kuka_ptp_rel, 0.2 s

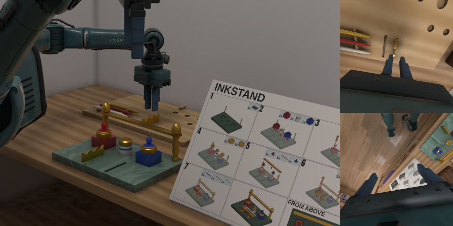R joints 147 33 -105 102 -40 99 -114, 332 -117 401, 0 0 -100, 0 100 0, 110. L joints 70 71 -70 76 -96 90 44, 464 513 78, 0 -1 -100, 64 -77 0, 18. Torso joints 370. Base. Camera 213 -1132 613, 17 93 -32, 98 -17 3

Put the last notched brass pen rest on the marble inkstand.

L: PTP_REL {A1 -0.64, A2 0.04, A3 -0.15, A4 -1.39, A5 0.05, A6 -0.96, A7 -1.40}
